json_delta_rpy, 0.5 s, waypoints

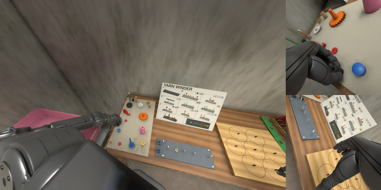R 399 -462 209, 0 0 -100, 58 82 0, 81, tips 13 -10 103, 18 89 104, 3 90 105, -11 90 102, -24 88 86. L 330 371 30, 0 0 -100, -97 26 0, 12, tips 13 -25 104, 20 -48 105, 5 -50 105, -8 -34 52, -18 -33 47. Base. Camera 122 39 699, 61 34 -72, 49 -87 0

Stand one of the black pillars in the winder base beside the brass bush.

{"right": {"position": {"x": -0.1, "y": 0.0, "z": 0.1}, "thumb": {"thumb_x": -0.1, "thumb_y": 0.1, "thumb_z": 0.0}, "index": {"index_x": 0.0, "index_y": -0.1, "index_z": 0.0}, "middle": {"middle_x": 0.0, "middle_y": -0.1, "middle_z": 0.0}, "ring": {"ring_x": 0.0, "ring_y": -0.1, "ring_z": 0.0}, "little": {"little_x": 0.0, "little_y": -0.1, "little_z": 0.0}}, "left": {"position": {"x": 1.2, "y": -16.1, "z": 11.3}, "rotation": {"roll": 0.1, "pitch": -0.2, "yaw": -0.2}, "grip": 0.00, "thumb": {"thumb_x": 0.0, "thumb_y": -8.0, "thumb_z": -2.0}, "index": {"index_x": -0.7, "index_y": 3.5, "index_z": -1.1}, "middle": {"middle_x": -0.1, "middle_y": 4.2, "middle_z": -1.8}, "ring": {"ring_x": 0.1, "ring_y": -0.4, "ring_z": -3.1}, "little": {"little_x": 0.0, "little_y": -0.5, "little_z": -3.1}}, "base": {"forward": 0.1, "left": 0.0, "turn_left": 0.0}}
